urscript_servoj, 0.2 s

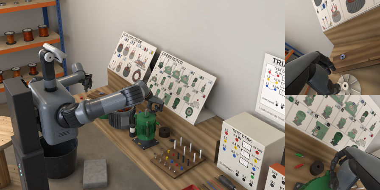R joints 108 59 -112 114 63 -60 100, 618 -107 185, -1 -1 -100, 98 -21 -1, 0, tips 16 35 107, 25 55 109, 6 44 66, -13 41 59. L joints -15 55 13 124 27 -86 60, 452 506 119, 0 0 -100, -70 -72 1, 36, tips 17 -20 123, 26 -73 125, 6 -73 125, -13 -40 67. Torso joints 610. Base. Camera -402 -1595 1292, 46 74 -48, 85 -53 0
servoj([1.8791, 1.0268, -1.9519, 1.9845, 1.0999, -1.0438, 1.7427]) # right
rq_move(255) # right
set_thumb([0.016, 0.035, 0.107]) # right
set_index([0.025, 0.055, 0.109]) # right
set_middle([0.006, 0.044, 0.066]) # right
set_ring([-0.013, 0.041, 0.059]) # right
servoj([-0.2676, 0.9601, 0.2206, 2.1579, 0.4762, -1.4974, 1.0407]) # left
rq_move(158) # left
set_thumb([0.017, -0.020, 0.123]) # left
set_index([0.026, -0.073, 0.125]) # left
set_middle([0.006, -0.073, 0.125]) # left
set_ring([-0.013, -0.040, 0.067]) # left
set_torso([0.610])
set_base([0.000, 0.000, 0.0000])

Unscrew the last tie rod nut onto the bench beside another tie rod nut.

servoj([1.8485, 1.1290, -1.9603, 1.9915, 1.1020, -0.7460, 1.2930]) # right
set_thumb([0.018, 0.042, 0.104]) # right
set_index([0.024, 0.048, 0.105]) # right
set_middle([0.006, 0.044, 0.064]) # right
set_ring([-0.013, 0.041, 0.058]) # right
servoj([-0.2652, 0.9612, 0.2191, 2.1563, 0.4765, -1.4986, 1.0409]) # left
set_thumb([0.017, -0.020, 0.124]) # left
set_index([0.026, -0.072, 0.125]) # left
set_ring([-0.013, -0.040, 0.066]) # left
set_base([0.000, 0.000, 0.0001])
